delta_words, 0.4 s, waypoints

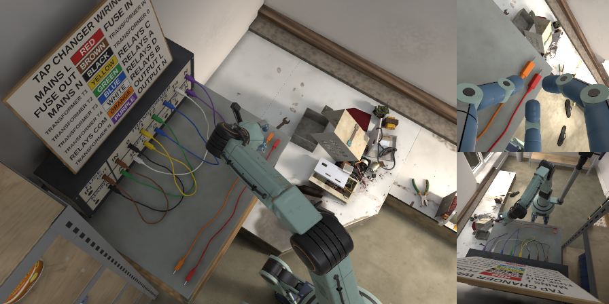R 179 1156 548, 49 75 44, 87 -35 -36, 24, tips 0 -20 147, 17 10 146, -18 10 147. Base. Camera 1246, 7 92 39, 100 -7 0

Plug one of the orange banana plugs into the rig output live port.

R right 7 down 10 near 1 tipaway 3 cw 4 tipright 1 open 1t500500500i500500500m500500500
